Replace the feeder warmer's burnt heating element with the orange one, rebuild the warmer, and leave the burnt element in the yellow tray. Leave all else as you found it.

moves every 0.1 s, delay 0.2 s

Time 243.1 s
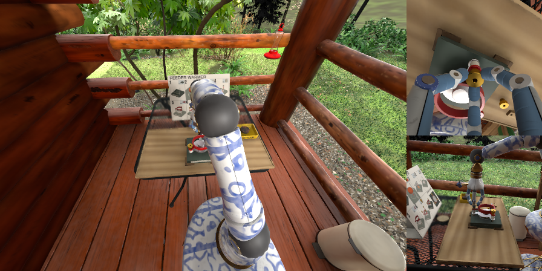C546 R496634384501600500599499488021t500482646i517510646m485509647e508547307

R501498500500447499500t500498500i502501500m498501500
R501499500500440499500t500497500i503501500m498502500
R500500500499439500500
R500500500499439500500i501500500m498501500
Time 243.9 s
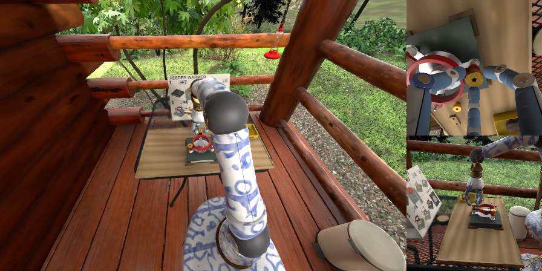C546 R496634384501600501558499581030t500477646i521512647m480511647e513546308

R500500500500440500500
R500500500500439500500
R501500500500440499500
R500500500499440499500
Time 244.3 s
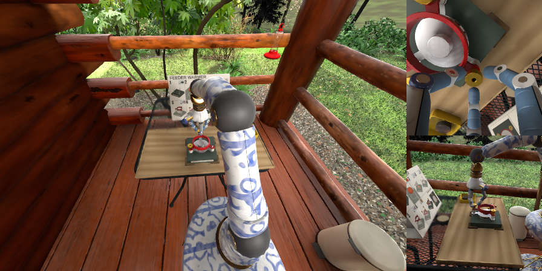C546 R496634385501600501473500596032t500476646i520512647m479512646e518546310

R500499500499440499500
R500499500500439499500
R500500500500440499500
R500500500499440499500
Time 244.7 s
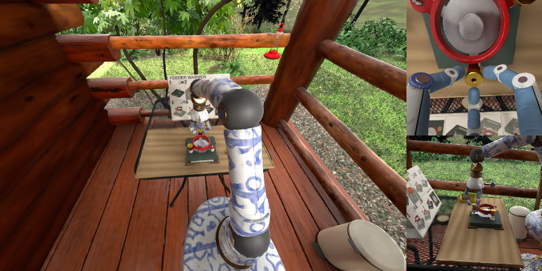C546 R496634385501600500408500538032t500476646i520512647m479512646e522546311

R500500500499440499500
R501500500500440499500
R500501500500440500500
R500502500499440500500t500501500i498499500m501500500
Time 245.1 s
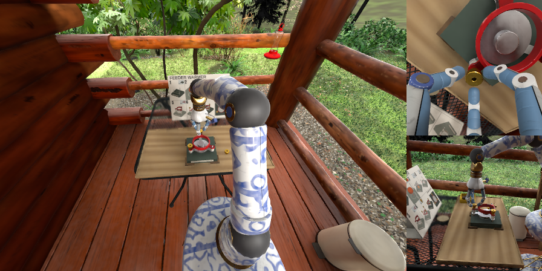C546 R496634385501600500412501452032t500476646i520512647m479512646e526546313

R500501500500440499500t500505500i496498500m504498500
R500500499500441499500i496498500
R500500499500460499500t500505500i496498500m504498500
R500500501500483500500t500501500i500499500m504498500
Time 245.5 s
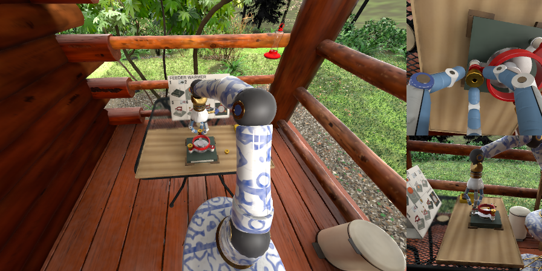C546 R496634385501600501494501400027t500479647i518511647m481511646e532548315

Ri501500500m504498500
Rt500504499i495497498m503498499
R500500499500502500500t500507497i490494495m507496496
R500500500500521500500t500508497i489494495m507496496
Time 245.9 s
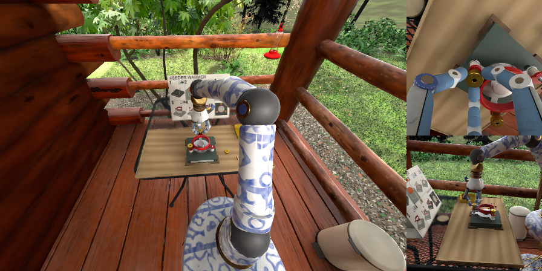C546 R496634385501600500520500402024t500480647i518510647m483510647e532548315

R500500500500544501500m507496496
R500499500500557501500m507495496
R500499499500560501500t500508496i488495494m508494495
R500499499500561500500t500509496i487494494m510493495
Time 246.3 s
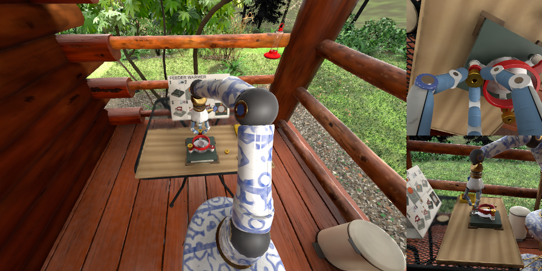C546 R496634385500600500488500401021t500481647i517509646m484510646e531547315

R500499500500561500500t500510496
R500499500501560501500m511493494
R500499500501560501500
R499499500500560501500i487495494
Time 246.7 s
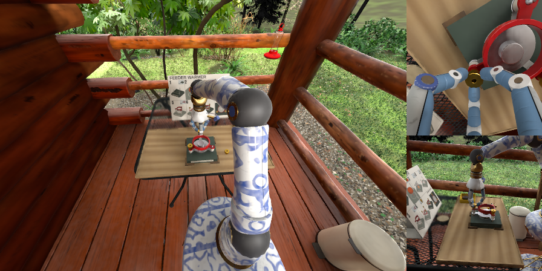C546 R496634385501600500410501457021t500482646i516509646m484509646e525546312

R499499500500560501500
R500499500500560501500
R500499500500561501500
R500499500500561500500
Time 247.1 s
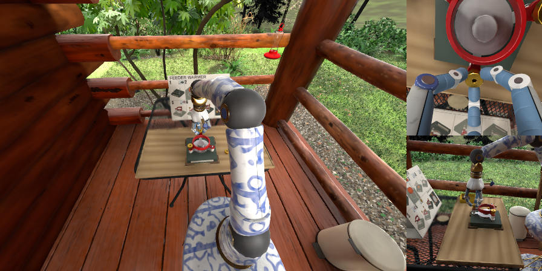C546 R496634384500600500410500544021t500482647i516509646m484509646e521546311

R500499500501560500500
R500499500501560501500
R500499500501560501500
R500499500500561501500e486501496
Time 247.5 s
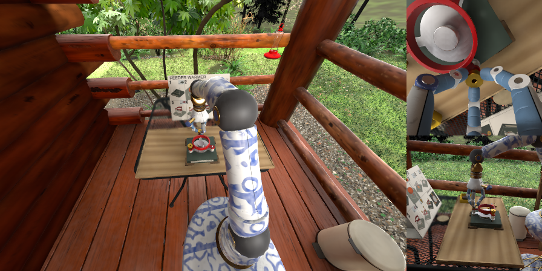C546 R496634384501600500467500595021t500482647i516509646m484509646e518546310

R500499500500561501500
R500499500501560500500
R500499500501560500500
R500499500500560501500
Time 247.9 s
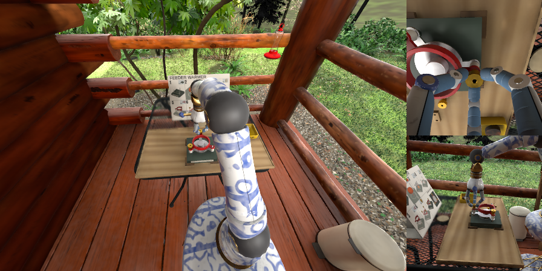C546 R496634385500600500563500578021t500482646i516509646m484509646e512546308

R500499500500560501500t500508496i489495495m509493495
R500499499501560500500t500503498i495498498m504497498
R500499499501557500500t500499500i501500500m499500500
R500499499500520500500t500499500m499501500
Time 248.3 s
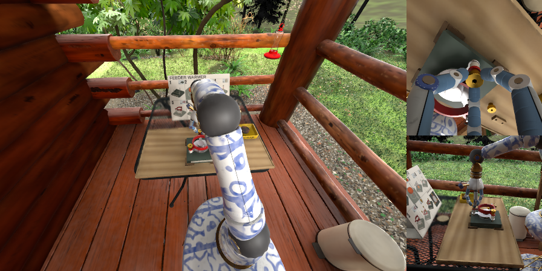C546 R496634385500600500599500511021t500482646i516510646m484509646e508547308

R500498500500473500500t500498500i501501500m498501500
R501498500500447499500t500498500i501501499m498501500
R500499499500440499500t500497500i502502500m497502500
R500500500499439499500
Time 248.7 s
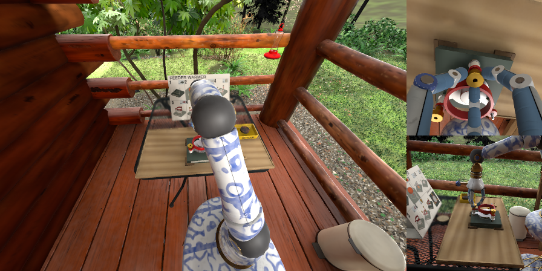C546 R496634385500600501599500484025t500480647i518510647m482510646e507547307

R500499500499440499500m499500500
R500499500500440500500t500499500i501500500
R500500500500440500500t500499500
R501500500499439499500i501500500m499500500
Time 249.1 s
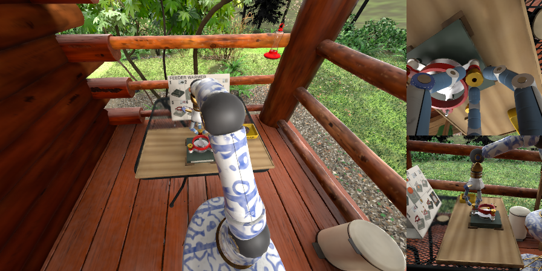C546 R496634385501600500575499567030t500477647i519512647m480512646e512546308

R500500500499439499500
R500499500500440499500
R500500500500440499500
R500500500499440499500
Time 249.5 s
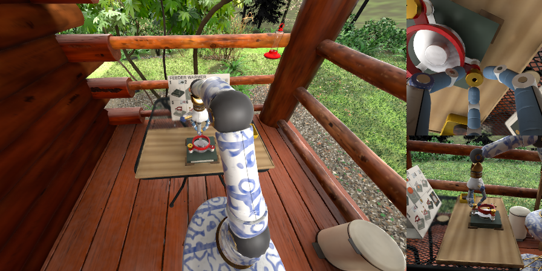C546 R496634384501600500494500600031t500476647i520512647m479511646e516546309

R500500500499440500500
R500499500499440500500
R500499500500440499500
R500500500500440499500
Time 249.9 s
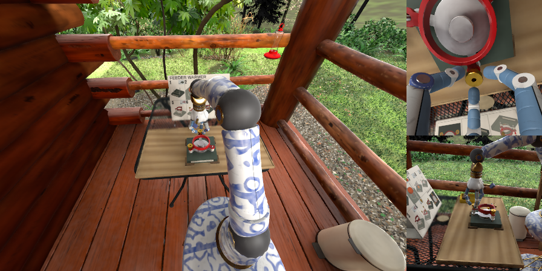C546 R496634384501600500418500558032t500476647i520512647m479512646e521546311

R501500500500440499500
R501500500500440499500
R500500500499440499500
R500501500499440499500
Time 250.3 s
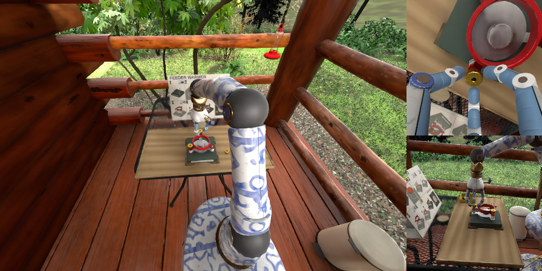C546 R496634385501600501404501473032t500476647i520512647m479512646e525546312

R500502500500440500500t500502500i498499500m501500500
R500501500500439500500t500505500i495497500m504498500
R500500500500441499500t500505500
R500500500500460499500t500505500i495497500m504498500
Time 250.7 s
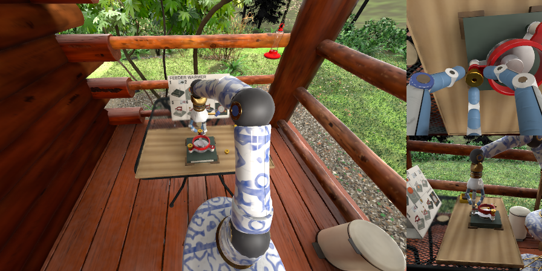C546 R496634385500600500461500408031t500477647i520512647m479512646e529547314

R500500500500484500500t500504500i499499500m504498500
R500500500500497500500t500501499i499498499m502499500
Rt500504498i494495497m505498498
R500500500500502500500t500508496i489492494m509495495
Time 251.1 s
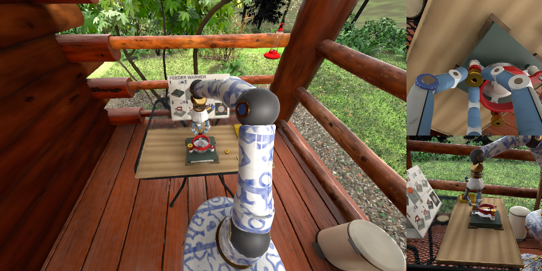C546 R496634385501600500519500402023t500481647i517511647m483510647e532548315

R500500500500520501500i490493495
R500499500500544501500
R500499500500557500500
R500499500500560500500t500509496i489493494m508494495
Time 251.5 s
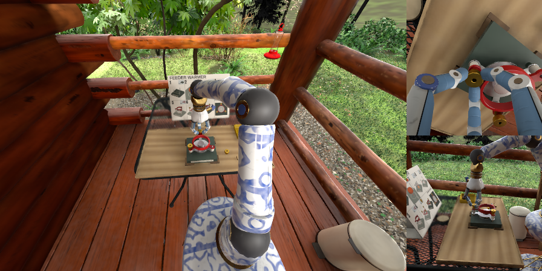C546 R496634385500600500499500400021t500482646i516510647m484510646e531547315

R500499500501561501500t500510496i488492494m510493495
R500499500501561501500i487492493m510492494
R500499500500560501500
R500499500500560501500
